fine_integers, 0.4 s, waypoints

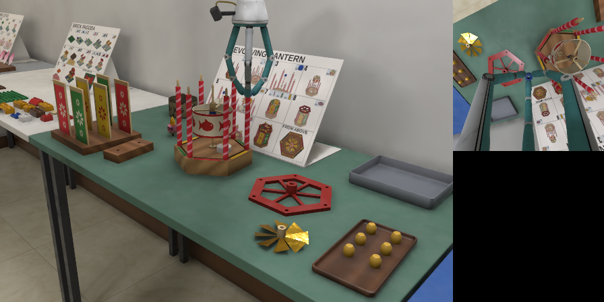R 559 -404 221, 0 0 -100, 88 48 0, 14, tips 0 -13 199, 12 7 199, -12 7 199. Base. Camera -277 -891 448, 78 51 -36, 55 -84 1
55888,-40389,22079,-16055,-26977,58,1411,0,-1262,19916,1200,720,19870,-1189,689,19947,0,0,0

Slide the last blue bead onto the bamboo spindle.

60316,-27466,23700,-15944,-27074,-72,0,0,-744,19769,600,520,19770,-389,189,19646,2,10,0
